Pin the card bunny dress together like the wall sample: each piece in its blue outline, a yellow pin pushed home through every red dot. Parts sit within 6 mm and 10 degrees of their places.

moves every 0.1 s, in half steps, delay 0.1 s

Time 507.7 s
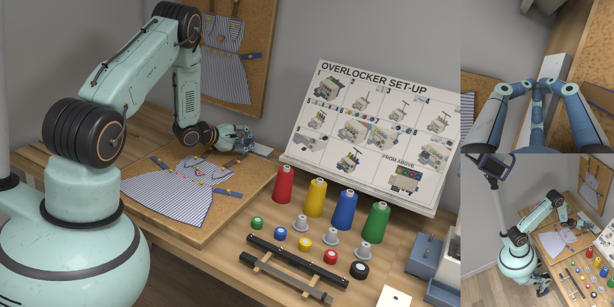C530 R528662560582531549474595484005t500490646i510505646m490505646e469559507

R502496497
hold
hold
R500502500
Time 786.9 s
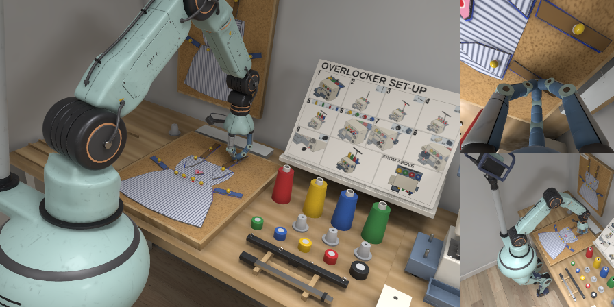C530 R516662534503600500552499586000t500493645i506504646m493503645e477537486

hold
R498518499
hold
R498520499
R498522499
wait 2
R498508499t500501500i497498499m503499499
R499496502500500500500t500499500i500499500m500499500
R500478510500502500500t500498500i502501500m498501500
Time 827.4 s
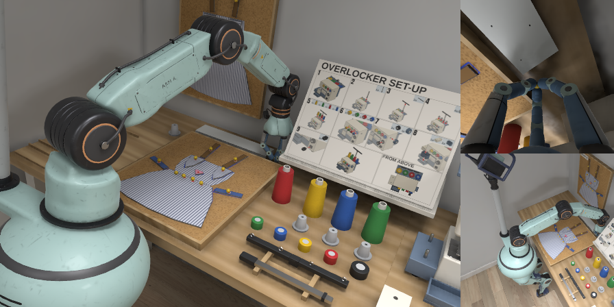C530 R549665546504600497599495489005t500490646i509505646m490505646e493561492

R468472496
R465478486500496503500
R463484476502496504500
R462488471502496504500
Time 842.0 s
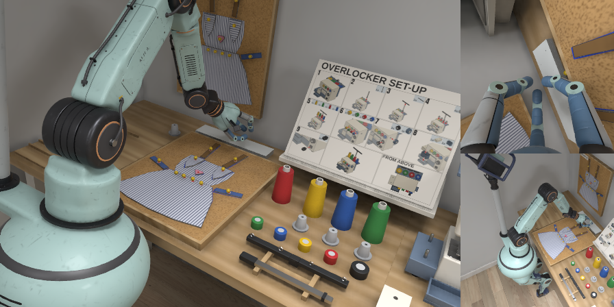C530 R523652557566564539425559529018t500483647i515508646m486508647e465536492

R506504502513522525500
R505502504513522525500
R504502501512522524500
R503502502512524524500
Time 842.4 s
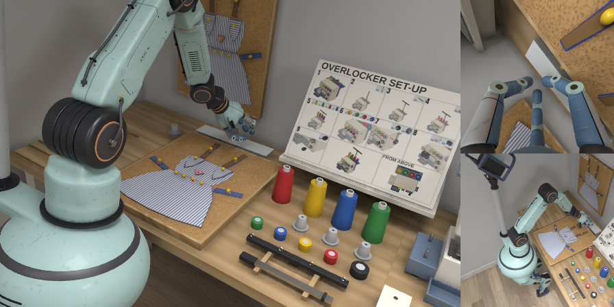C530 R524652557559573535422541547018t500483647i515508646m486508647e466535491

R503502502512526524500
R503502502510524523500
R504502501510524523500
R504502501509526522500
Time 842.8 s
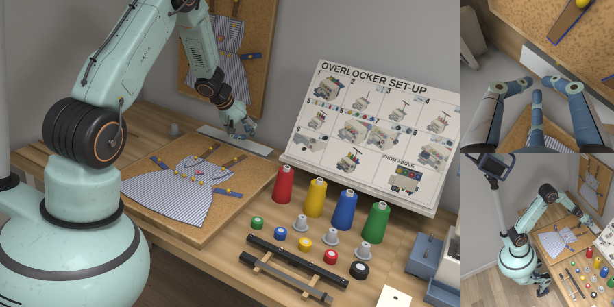C530 R525653558552580531427523564018t500483647i515508646m486508647e467535490

R504504501509528522500
R503504502509528522500
R505502504509528522500
R503502502506528522500
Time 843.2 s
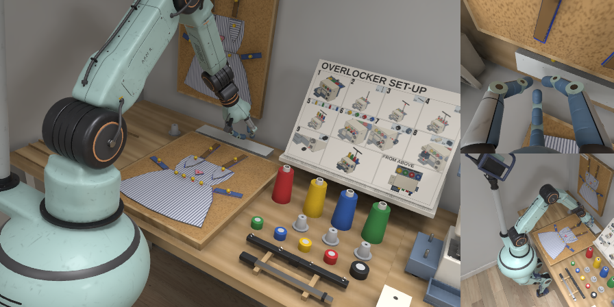C530 R525654558544586526439507579018t500483647i515508646m486508647e469536490

R504504501506528522500
R503504502507530520500
R503504502505530519500
R503504502504530521500
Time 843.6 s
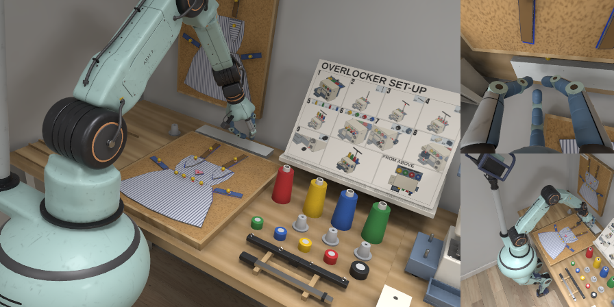C530 R526655558536591521458496591018t500483647i515508646m486508647e471538491

R503504502503530520500
R504504501504530518500
R504502501504532518500
R503502502501532518500
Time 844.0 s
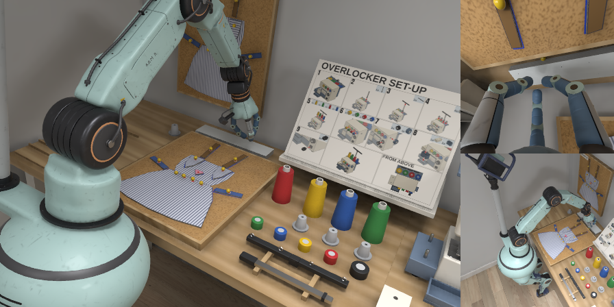C530 R527655559527595516482489598018t500483647i515508646m486508647e474540492

R502504504499530517500
R505504504499532517500
R506502502501532516500
R506502502498532516500
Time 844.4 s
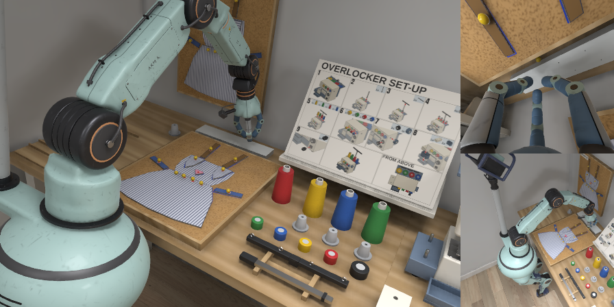C530 R527656559517598511507488599018t500483647i515508646m486508647e477544493

R505502504496532515500
R503504502496532515500
R503504502496532515500
R506504502496532515500
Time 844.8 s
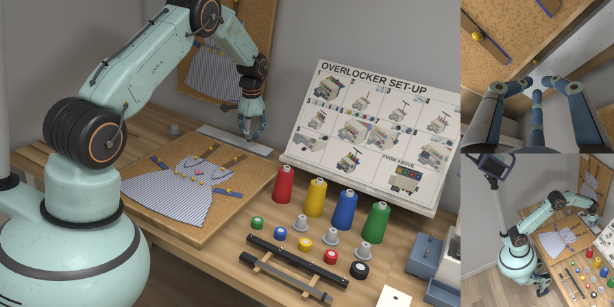C530 R528657559508600505532493595018t500483647i515508646m486508647e480550495

R506502502496532512500
R503504502495526509500
R503502502497520508500
R502502501
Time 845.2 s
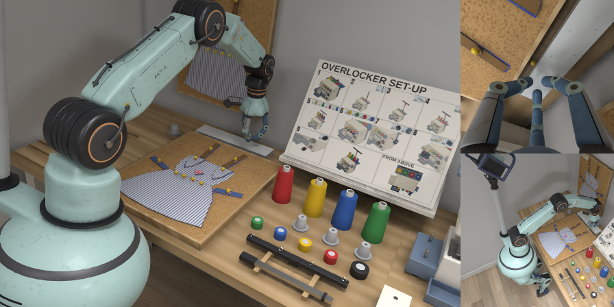C530 R529658560500600501551499586018t500483647i515508646m486508647e483555497

R500500500499502502500
hold
hold
R491496495t500494500i505503500m495503500
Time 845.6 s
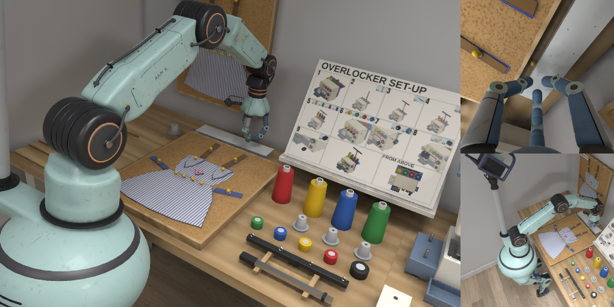C530 R529657560500600500552500586018t500483647i515508646m486508647e483556497

R483494492500498500500t500482500i515509500m484509500
R485494496502490501500t500473500i525515500m475515500
R492498501502482504500t500465500i532519500m468519500
R493502502504478505500t500464500i532519500m468519500
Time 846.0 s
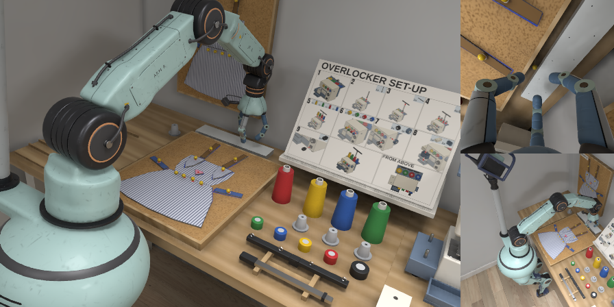C530 R526656559498600501545500589068t500457647i536521647m464521648e482553496

R493502502504474505500m477513499
R493500502505472504500
R493500502505474504500
R493500502505474506500
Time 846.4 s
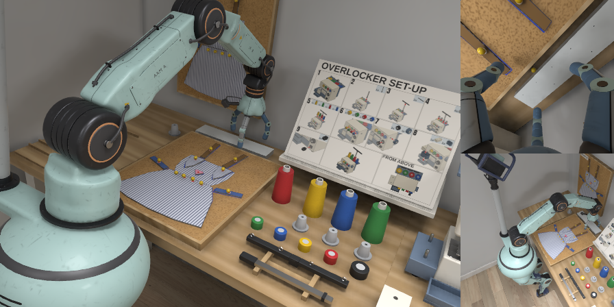C530 R524657560495600503527498596119t500432647i558534647m442534647e482553496

R493500502505474506500
R494502501505474504500
R494502501506474502500
R493500502508474503500
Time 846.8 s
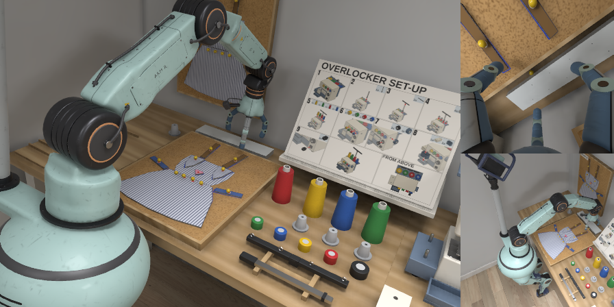C530 R523657560491599506507495600119t500432647i558534647m442534647e483553495

R493500502506474505500
R493500502505474504500
R493502502508474503500
R493502502508474503500
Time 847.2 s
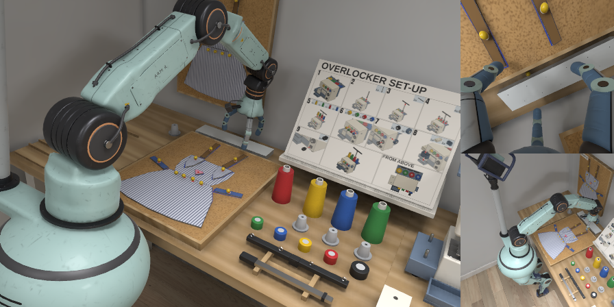C530 R521657561487599508487490599119t500432647i558534647m442534647e483553495

R494500501508474503500
R493500502508474503500
R493500502508476503500
R493502502508476503500
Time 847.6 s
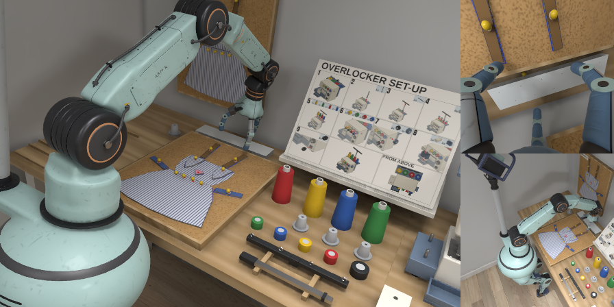C530 R519657561483598511469484594119t500432647i558534647m442534647e484553494

R492502501509474502500
R492502501509474502500
R493500502509474502500
R495500504509474502500
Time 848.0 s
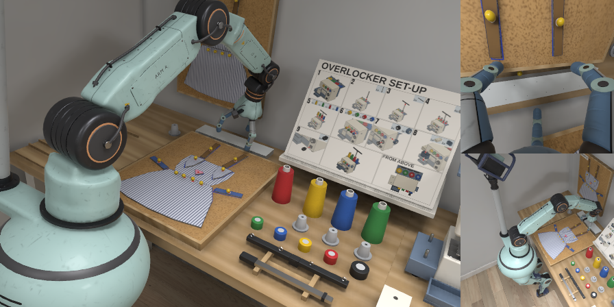C530 R517657562479597513451478584120t500432647i558534647m442534647e484553494

R494502501509476502500
R493502502509476502500
R493500502509474502500
R493500502510474503500
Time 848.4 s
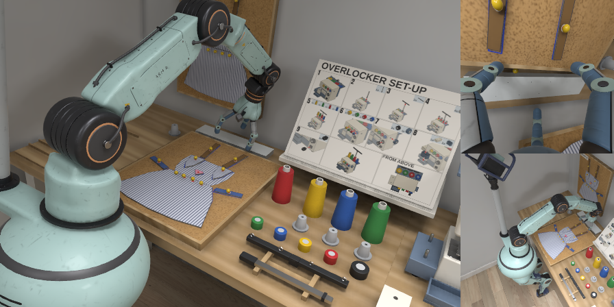C530 R516658562475596515436472572120t500432647i558534647m441534647e485553494

R493502502512476501500
R494502501510476500500
R494500501510476500500
R494500501510480500500
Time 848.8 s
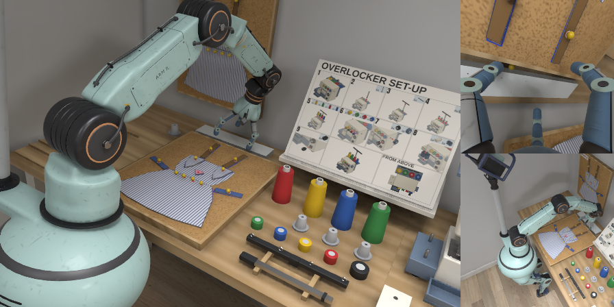C530 R514658562471594517424466556120t500432647i558534647m441534647e486554494

R494500501507484500500
R497500500504490501500
hold
hold
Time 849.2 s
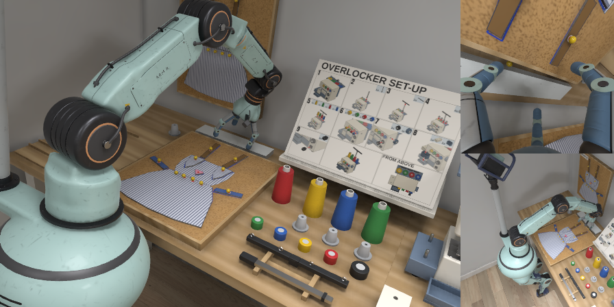C530 R514658563469593519420464549120t500432647i558534647m441534647e486554494

hold
R497502500
R497508500
R497510500
R498510499
R498510499
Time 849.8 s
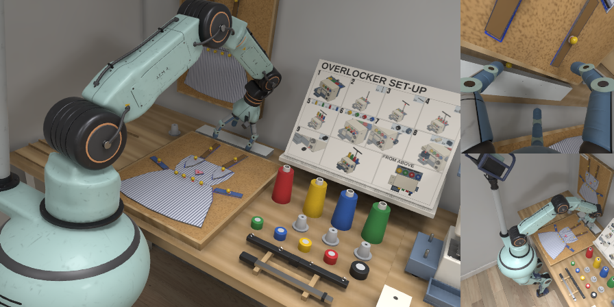C530 R513659563470593519420464549120t500432647i558534647m441534647e486554494

R500510500
R500510500
R500510500
R500510500
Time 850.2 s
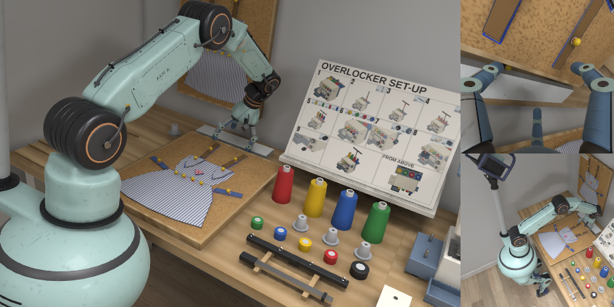C530 R513662563469593519420464549120t500432647i558534647m441534647e486555494

R500508500
R500508500
R500508500
R500506500
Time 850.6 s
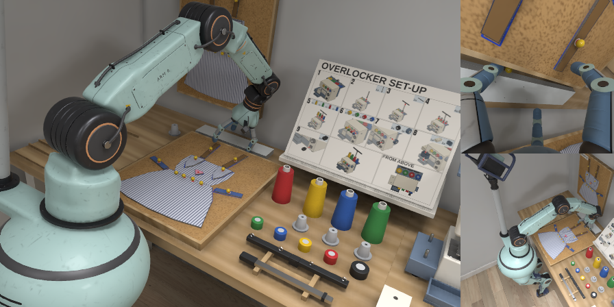C530 R513663563469593519420464549120t500432647i558534647m441534647e487557495

hold
hold
hold
R495500504
R487500507
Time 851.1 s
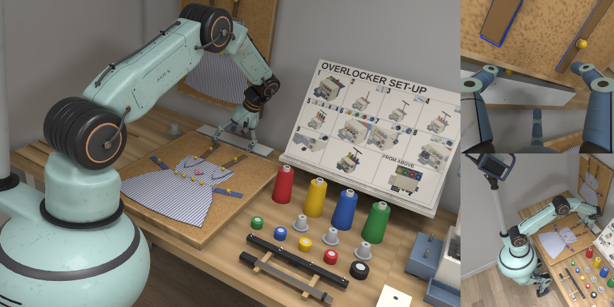C530 R513664563470593519420464549120t500432647i558534647m441534647e486557495

R481500511
R480498513500500503500
R476498514502500504500
R472498516502500504500
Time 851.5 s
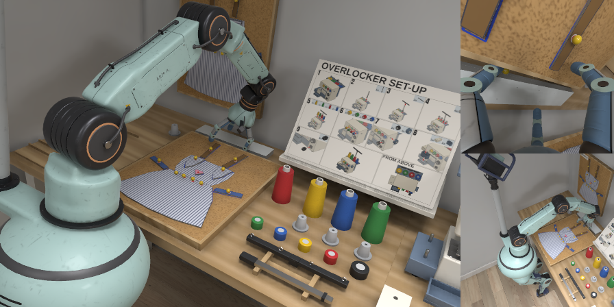C530 R509664565468593519421463549120t500432647i558534647m441534647e485556496

R472498516502500504500
R472498516504500505500
R472498516504500505500
R472498516504500505500
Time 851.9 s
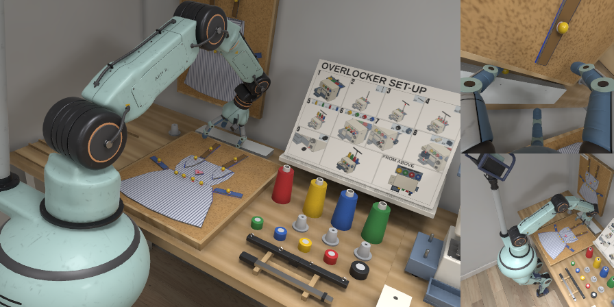C530 R503663569465591521422460548120t500432647i558534647m441534647e483556498

R473498519
R474498518502500504500
R475498516504500505500
R476498514
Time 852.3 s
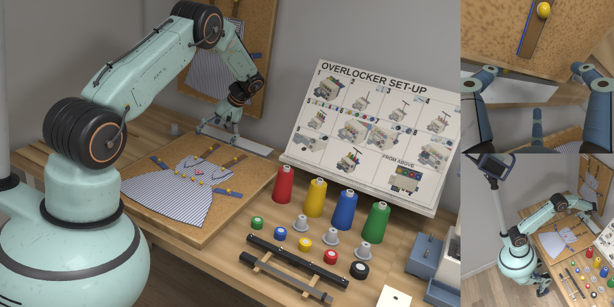C530 R497663573463590522423456547120t500432647i558534647m441534647e481556499

R485498509
R496500502502500501500
hold
hold
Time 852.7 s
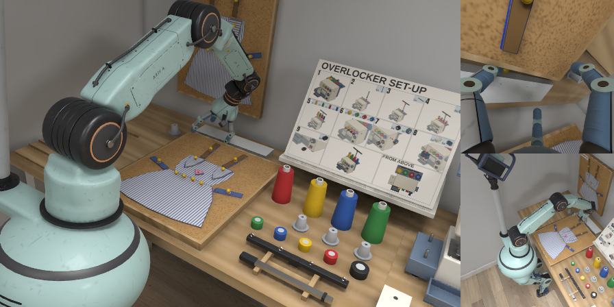C530 R494662574462589524424455546120t500432647i558534647m441534647e480556499

R500500500
hold
R499500502
R488498509500500503500
R476498514502500504500
R469498517504500505500
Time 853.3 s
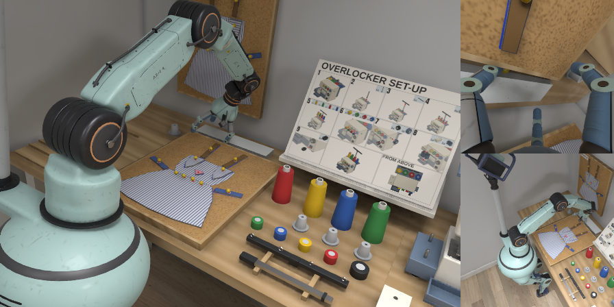C530 R492662575460589524424454546120t500432647i558534647m441534647e479557500

R468498518504500505500
R470498520504500505500
R470496520502500504500
R467496520504500505500
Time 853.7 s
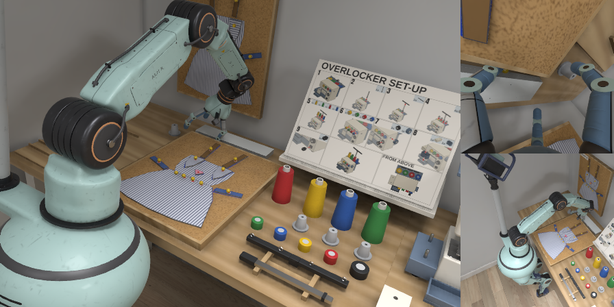C530 R485662579457587526426450545120t500432647i558534647m441534647e477557502

R468498518504500505500
R472500516
R472498516
R472498516t500501500
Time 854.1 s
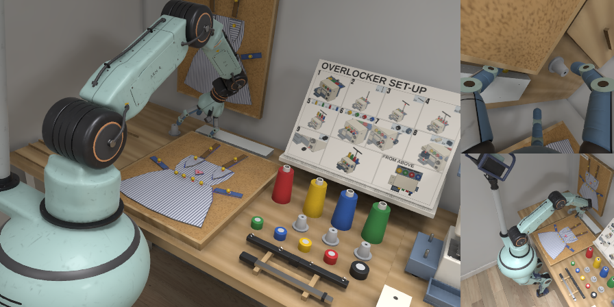C530 R479661583455585527427448544120t500432647i558534647m441534647e474557503

R473500515
R473500515
R475500516
R475500516
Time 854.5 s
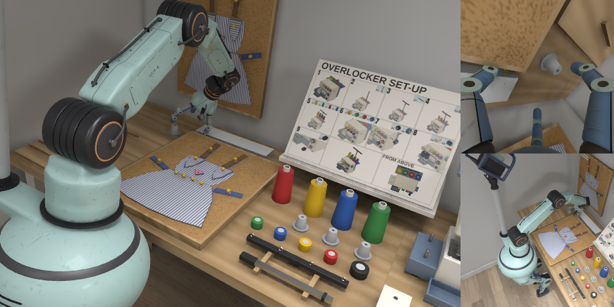C530 R473661587455585527427448544119t500432647i558534647m441534647e471558505

R473500515t500500499
R473500515
R473500515
R473500515
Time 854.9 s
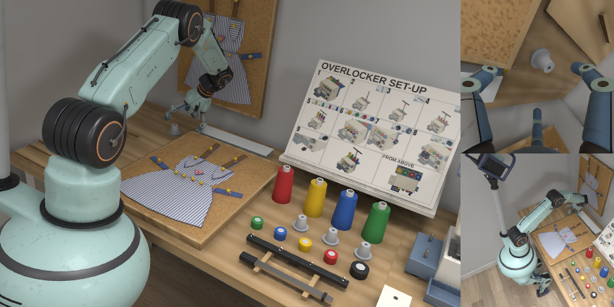C530 R467661590455585527427448544120t500432646i558534647m441534647e468558507

R476500514t500501501
R487500507
hold
hold
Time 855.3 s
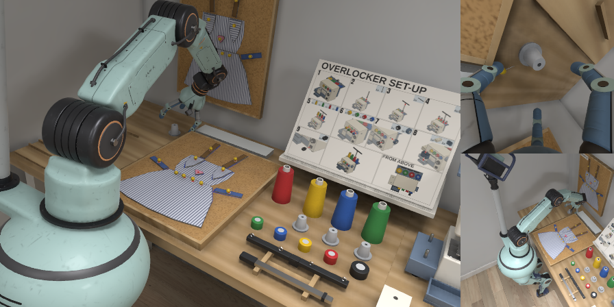C530 R463661593455585527427448544119t500432647i558534647m441534647e467559508

hold
R494506505495500491500
R488512509487500480500
R487514510486500476500t500499500
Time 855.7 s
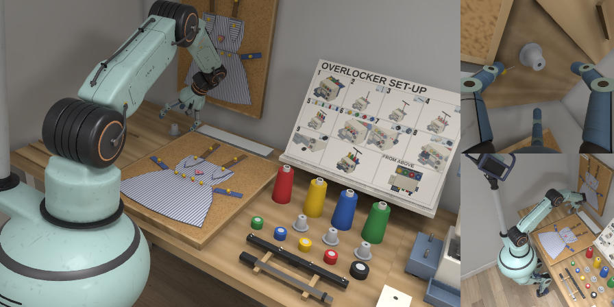C530 R463662593459588524425452545119t500433647i558534647m441534647e464560509

R489512511487500477500
R492510514491500483500
R492506514493500490500
R495504514
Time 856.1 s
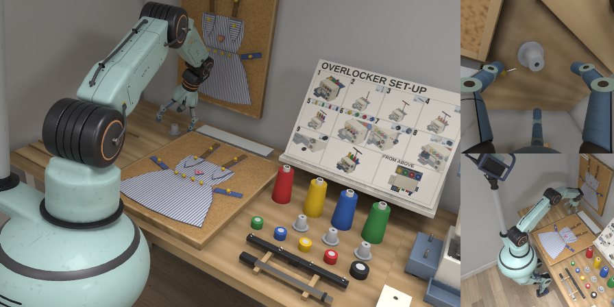C530 R461665595472595517419468549119t500432647i558534647m441534647e459563512

R496502512
R497500508
hold
hold
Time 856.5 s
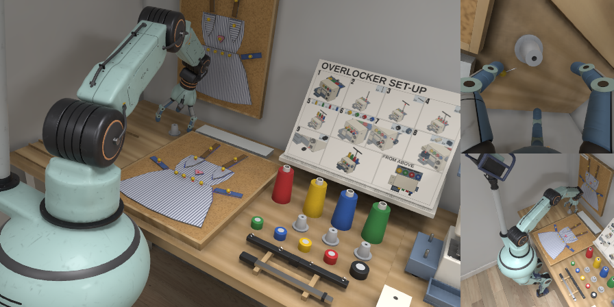C530 R460665598473595516419469549120t500432647i558534647m441534647e458565513

hold
hold
R501490498
R501478496498500499500t500506500i495497500m505497500
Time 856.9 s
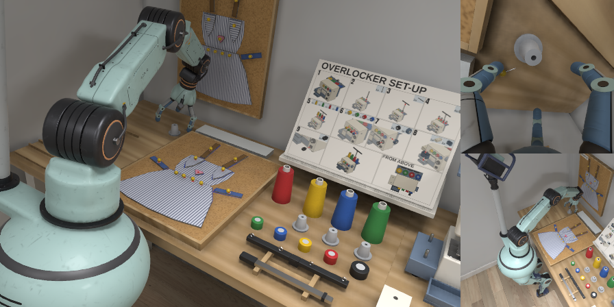C530 R460665597473595516419469549120t500432647i558534647m441534647e458564513

R501472496496500495500t500512500i490494500m510494500
R498474499495500491500t500512500i490494500m510494500
R496474502494500488500t500508500i490494500m510494500
R498476503493500487500t500504500i490494500m510494500
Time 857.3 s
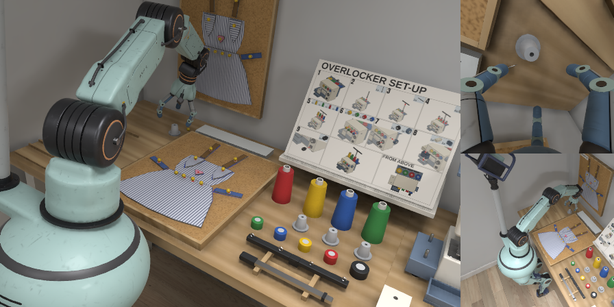C530 R460659597478597513417474550098t500443647i549529647m450529647e456561512

R503484500495498491500t500503500i490494500m510494500
R507496498496494495500t500505500i490494500m510494500
R508500499498492496500t500508500i490494500m510494500
R507500498500494497500t500509500i490494500m510494500
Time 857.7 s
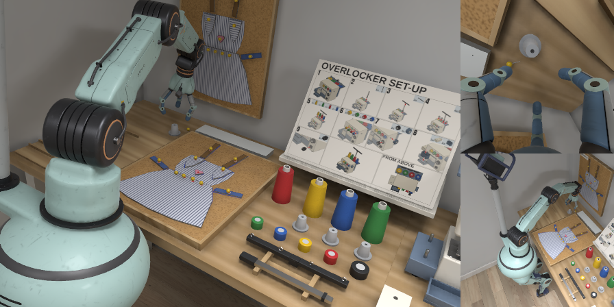C530 R461656597484598509415481548078t500448647i538522647m462522647e455561512

R507500498500494497500t500511500i489494500m510494500
R508500496499494494500t500512500i489494500m511494500
R510502497499494494500t500512500i489494500m511494500
R507500498498494496500t500512500i489494500m511494500
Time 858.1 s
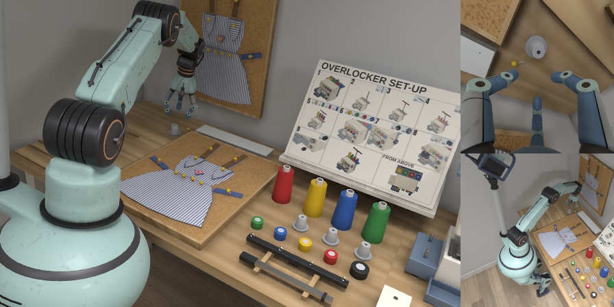C530 R463656596486599508412484545050t500461647i526515647m473515647e455561512

R507500498498494496500t500513500i490494500m510494500
R508500499498492496500t500513500i495497500m505497500
R510500497498492496500t500512500i496497500m504497500
R508500496500494497500t500503499i494496498m506497498
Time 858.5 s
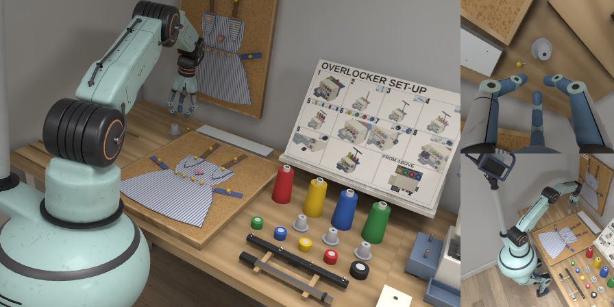C530 R464656596489599506409487540025t500477647i516510647m483510647e455562513

R507500498500494497500t500504500i499499500m502499500
R508500499498494496500t500504498i496498498m504498498
R508500499498494496500t500503500i502501500m499501500
R507500498498494496500
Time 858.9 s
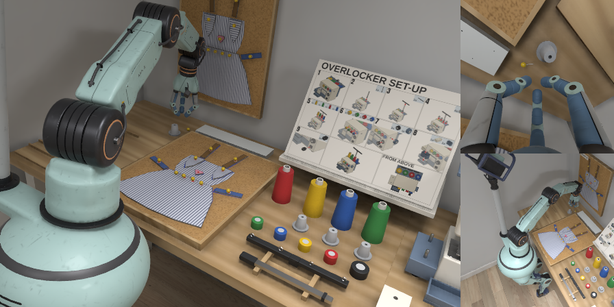C530 R466656595491599505407490536015t500483646i513507646m487508646e455562513

R508500496498492496500i502501501m498501501
R508500496498492496500
R508500499498494496500
R508500499500494497500
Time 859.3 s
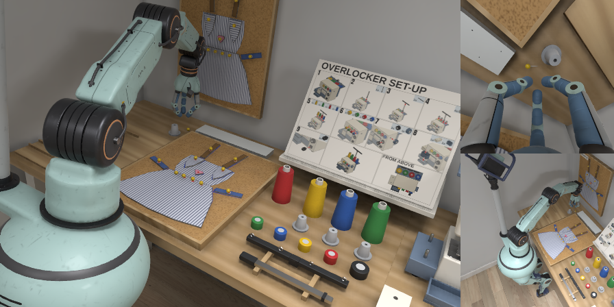C530 R468656594494600503405493531018t500483646i515508647m485509646e455563513

R507500498500494497500
R508500496498494496500
R510500497498494496500
R507500498498492496500
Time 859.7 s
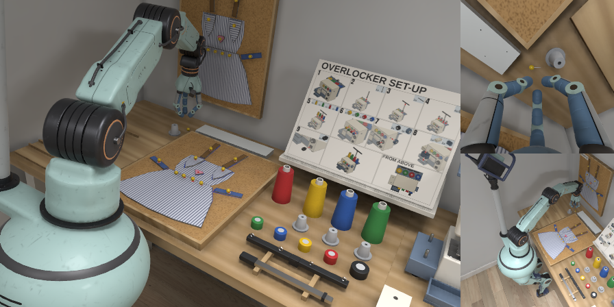C530 R470656594496600502404496526018t500483646i515508647m485509646e456563513

R507500498498492496500
R507500498498494496500
R508502496498494496500
R507502498498492499500
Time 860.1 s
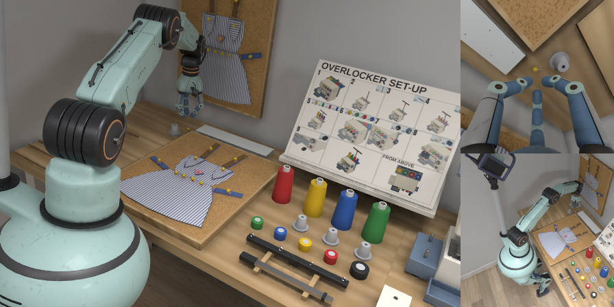C530 R472656593499600501402499521018t500483646i515508647m485509646e456563513

R504506501498488499500
R502510501498484499500
R500512500500482500500
R500512500500482500500
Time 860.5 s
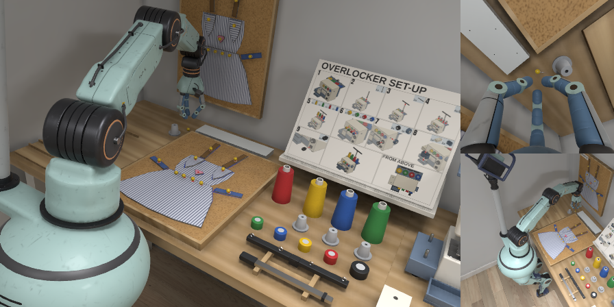C530 R472658593500600499401500511018t500483646i515508647m485509646e456565514

R500512500500484500500
R500512500500482500500
R500514500500482500500
R500514500500482500500
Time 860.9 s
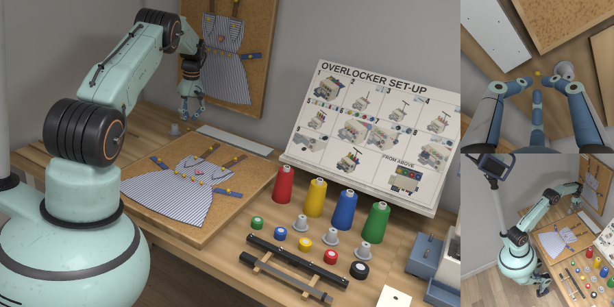C530 R472660593500600499400500498018t500483646i515508647m485509646e456567514

R500512500502482501500
R500512500502484501500
R501510498500484500500
R500508500500486500500
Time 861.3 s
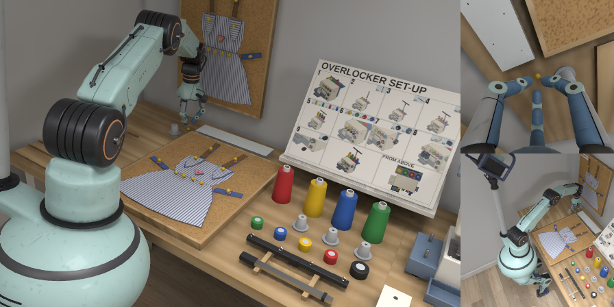C530 R472663593500600500401500485018t500483646i515508647m485509646e456568515

R500504500500492500500
R500502500
hold
hold
